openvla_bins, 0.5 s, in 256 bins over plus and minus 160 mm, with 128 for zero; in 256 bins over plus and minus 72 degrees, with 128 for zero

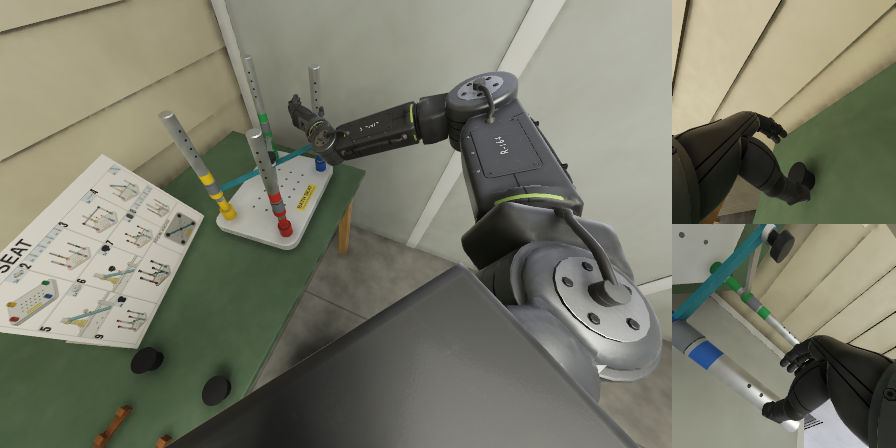R -74 -330 642, 19 -81 56, -98 -16 11, 52, tips 12 7 104, 17 71 106, 3 72 106, -10 72 102, -23 73 92. L -729 381 366, -35 59 73, 94 25 24, 68, tips 12 1 104, 20 -80 105, 5 -80 105, -8 -34 56, -18 -33 50. Base. Camera 651, 0 -57 -82

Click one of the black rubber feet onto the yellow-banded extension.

128 128 128 128 128 128 164 128 128 128 128 128 128 128 128 128 128 128 128 128 128 128 82 177 138 137 135 96 215 128 128 128 128 128 128 128 128 128 128 128 128 128 128 128 128 128 128
